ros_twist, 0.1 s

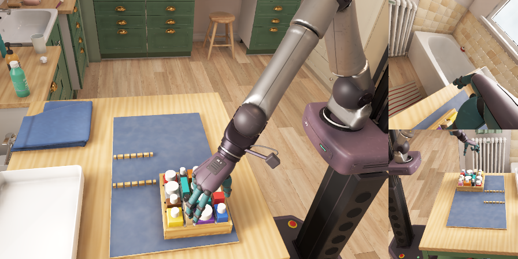R 539 244 214, 0 1 -100, 86 51 0, 96, tips 15 -12 123, 24 106 124, 6 106 125, -10 40 66, -22 39 59. Base. Camera 707 745 872, -17 -76 -63, -98 17 6

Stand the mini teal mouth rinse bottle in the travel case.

finished: true
